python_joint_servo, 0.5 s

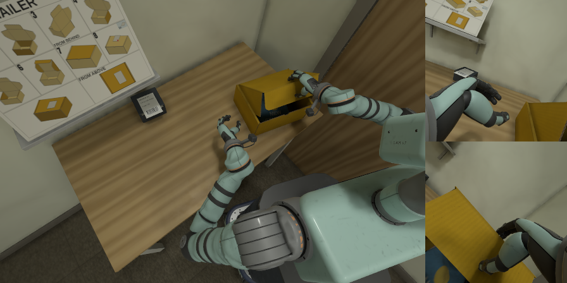R joints 44 44 -41 132 40 -100 90, 493 -116 234, 45 5 -89, 88 14 45, 53, tips 13 7 105, 18 73 106, 3 71 105. L joints 5 31 -28 140 5 -76 139, 435 144 195, 64 -65 -41, -71 -71 0, 26, tips 13 -20 105, 18 -59 106, 4 -59 105. Torso joints 267. Base. Camera 66 353 897, 40 -14 -91, -28 -96 3
right.servo_j([0.774, 0.776, -0.720, 2.295, 0.690, -1.753, 1.579])
right.gripper.move(0.053)
right.move_thumb(0.013, 0.007, 0.105)
right.move_index(0.018, 0.073, 0.106)
right.move_middle(0.003, 0.071, 0.105)
left.servo_j([0.092, 0.548, -0.486, 2.436, 0.094, -1.326, 2.429])
left.gripper.move(0.026)
left.move_thumb(0.013, -0.020, 0.105)
left.move_index(0.018, -0.059, 0.106)
left.move_middle(0.004, -0.059, 0.105)
torso.move(0.267)
base.move(0.000, 0.000, 0.000)

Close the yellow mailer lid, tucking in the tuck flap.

right.servo_j([0.675, 0.805, -0.814, 2.335, 0.384, -1.621, 1.616])
right.gripper.move(0.052)
right.move_middle(0.003, 0.070, 0.105)
left.servo_j([0.094, 0.547, -0.485, 2.436, 0.096, -1.328, 2.428])
left.gripper.move(0.027)
left.move_index(0.018, -0.060, 0.105)
